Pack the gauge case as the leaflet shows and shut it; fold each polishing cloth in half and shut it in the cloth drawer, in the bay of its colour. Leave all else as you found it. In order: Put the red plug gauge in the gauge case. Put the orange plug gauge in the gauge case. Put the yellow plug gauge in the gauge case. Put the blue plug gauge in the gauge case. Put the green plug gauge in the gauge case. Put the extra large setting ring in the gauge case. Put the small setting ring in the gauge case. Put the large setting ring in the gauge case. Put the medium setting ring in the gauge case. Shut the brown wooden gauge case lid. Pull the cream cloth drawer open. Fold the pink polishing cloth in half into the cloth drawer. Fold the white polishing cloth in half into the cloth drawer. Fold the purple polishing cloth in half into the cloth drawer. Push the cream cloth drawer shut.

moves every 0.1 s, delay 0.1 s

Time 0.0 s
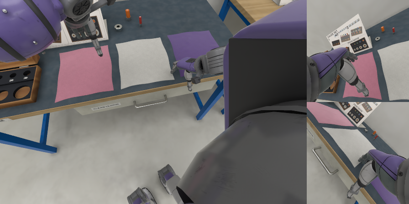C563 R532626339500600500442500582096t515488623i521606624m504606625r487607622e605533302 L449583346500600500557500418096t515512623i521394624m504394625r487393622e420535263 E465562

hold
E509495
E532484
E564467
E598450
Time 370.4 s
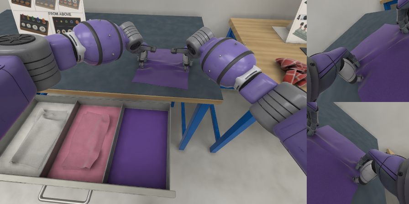C555 R539612377503600502510497599022t515529624i521567626m504566625r488566622e570562285 L488612384497600503483503401026t515473624i521430626m504434625r487434622e439546301 E506554

Lt500506502i500505499
R500501498t499485501i500504500m500505500r500505500 L500502500t500514501i500495500m500493500r500493500
R500496498500500499500t500478500i500510500m500510500r500510500 L501497501500501501500t501521500i500488500m500488500r500489500
R500491499t500472498i500515500m500515500r500511500 L502493503t501528499i500483500m500485500r500485500
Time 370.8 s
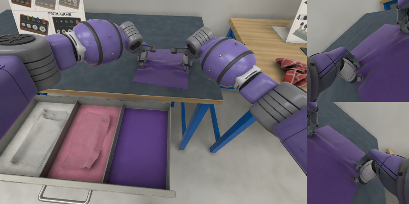C555 R539611377503600502510498599025t515527625i521567626m504567625r488567622e570562285 L488612384497600503483503401025t515474625i521434625m504433625r487433622e439546301 E506554

R500489502t500485498m500512500r500512500 L502490504t500518498m500489500r500489500
R501492503t500500499i500507499 L501492504t499500500i500494500
R500496504t500508500 L500496504t499491500
R501500503 L500500503
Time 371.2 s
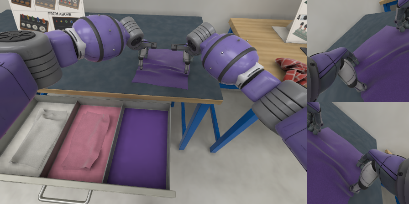C555 R539608377504600502510497599063t515504624i521581626m504582625r488581622e570561285 L488608385496600503482503402065t515498624i521418625m504418625r487418622e440544302 E506554

R500503502 L500503502t500495500
R500506501 L500506501
R500508500 L499508500
R500507500 L499507500
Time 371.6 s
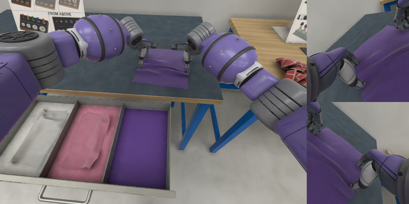C555 R539609378504600502510497599057t515511624i521582625m504582625r488583622e569561285 L488609386496600503482503402056t515489624i521418625m504418625r487417622e442545302 E506554

hold
R500501500
hold
hold
L500501500
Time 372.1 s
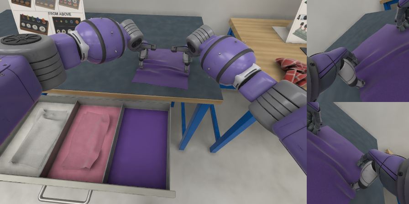C555 R539611378504600502510497599057t515511624i521582625m504582625r488583622e569562285 L488611386496600503482503402056t515489624i521418625m504418625r487417622e442546301 E506554

R500501500 L500502500
R500503500 L500503500
R500503500 L500503500
R500503500 L500503500
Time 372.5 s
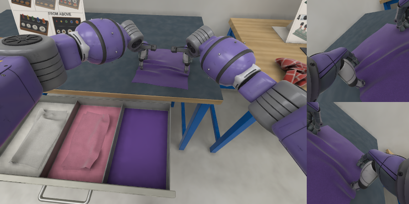C555 R539611378504600502510497599057t515511624i521582625m504582625r488583622e569562285 L488612386496600503482503402056t515489624i521418625m504418625r487417622e442546301 E506554

R500503500
R500503500
L499503500
Lt501499500
Rt501501501
hold
Lt501500501
R501504500
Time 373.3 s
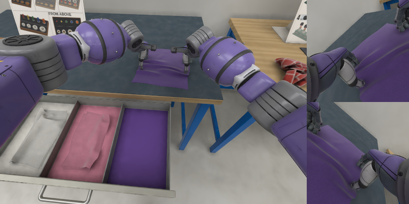C555 R539612378504600502510497599056t514511625i521582625m504582625r488583622e568562285 L488612386497600503482502402056t515488624i521418625m504418625r487417622e442546302 E506554

Rt501504500i500495500m500495500r500495499 Lt501495500i500505500m500505500r500505500
hold
R501503501i500495501m500495500r500495500 Li500505500m500505500r500505500
Rt501505500i500495500m500495500r500495500 Lt500495500i500505500m500505500r500505500
R500503501m500496500
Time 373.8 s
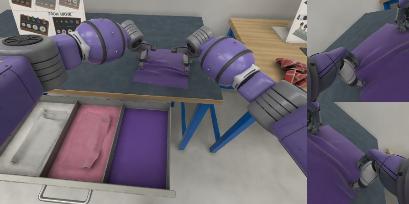C555 R539612378504600502510498599051t515512625i521578625m504578625r488578621e568562285 L488612386496600503482502402050t515487624i521422625m504422625r487422622e442546302 E506554

Ri500497500 Li500503500m500503500
Lt501495500
Rt501506500 Lt501494500
hold
R501503501t501504500i500497500m500499500r500496500
Rt501512498i500493498m500496499r500493500 Lt501493500
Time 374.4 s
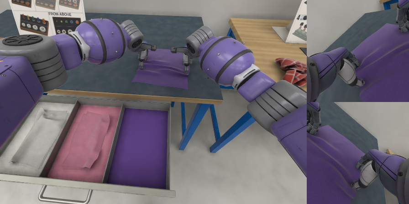C555 R539612378504600502510498599046t514512625i521573626m504574625r488574621e568562286 L488612386496600503482502402045t514487625i521426625m504427625r487426622e442546302 E506554

Rt501506500i500501500m499500500r500501500 Lt501489499i500505499m500503499r500505500
Rt501506500i500498500m500499500r500501500 Lt502478496i500511498m500506498r500506500
Rt501512499i500495500m500497500r500496500 L500502502t502472494i500514497m500508498r500506500
Rt501505500i500502500m500501500r500502500 L500502502t502481496i500509498r500505500
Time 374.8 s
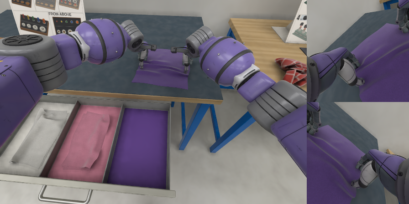C555 R539612378504600502510498599041t514515625i521571625m504572625r488572621e568562285 L488612386496600503482502402035t515480624i521431625m504429624r487430622e442546302 E506554

Rt501506500 L500502501t500496500i500504500m500504501r500506500
Lt499517504i500487503m500492502r500493500
R500500500500500500500t501506499 Li500484503
L500501501t499514502i500483502m500491501
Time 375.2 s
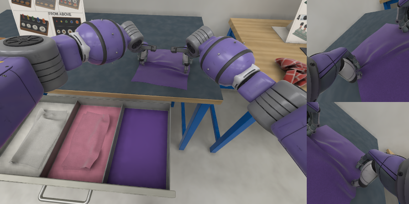C555 R539611378504600502510498599041t514517625i521573625m504573625r488573621e568562285 L488612386497600503482503402015t516466622i521439624m504434624r487434622e442547302 E506554

Lt499511502i500487501m500497501
Rt500499500 Lt499510501
Lm500501500
Lt500509501i500502500
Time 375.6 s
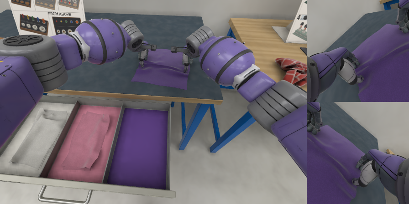C555 R539611378504600502510498599036t515522624i521573625m504573625r488574621e568562285 L488612387497600504482503402038t515477624i521421626m504426626r487426622e442546301 E506554

Rt500502500i500497500m500497500r500497500 Lt500500501m500504499r500504500
Rt500508500i500491500m500491500r500491500 Lt500492501i500509500m500506500r500506500
Rt500503500i500498500m500499500r500494500 Li500513500r500506500
R500501501t501513497i499493498m500497499r500495500 Lt500495500i500513500m500505500r500506500
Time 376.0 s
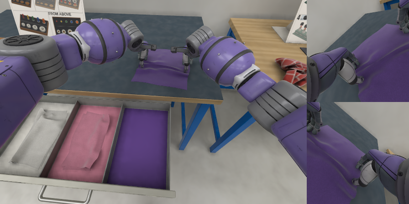C555 R539611378504600502510498599031t515524624i521570625m504570625r488570622e568562285 L488612386497600503482503402035t515477625i521424626m504430625r487429622e443546302 E506554

Rt500501500i500496500m500496500r500497500 Lt501494499i500507499m500505499r500505500
Rt500501501i500497500m500496500 Lt501489497i500504498m500503499r500506500
Rt499498502i500499501m500496501 Lt502478494i500508497m500505498r500505500
Rt500505499i500497499m500499499r500496500 L499502501t503472491i500512496m500506498
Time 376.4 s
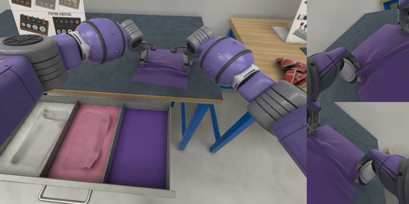C555 R539612378504600502510498599020t515529624i521564625m504565625r488565622e568562285 L488612386497600503482502402023t515474625i521436625m504436625r487436622e442546302 E506554

Rt501517495i500490497m500495498r500495500 L500501500t502481493i500509497
R500502500t500503500i500499500m500499500r500497500 L500501500t501492497i499506498r500502500
Rt501505499i500498500m500497500r500497500 L500502500t500497499i499504499m500501500
R500502500t499491503i500506502m500502501r500504500 L500502500t500501501i500502500m500499501r500502500
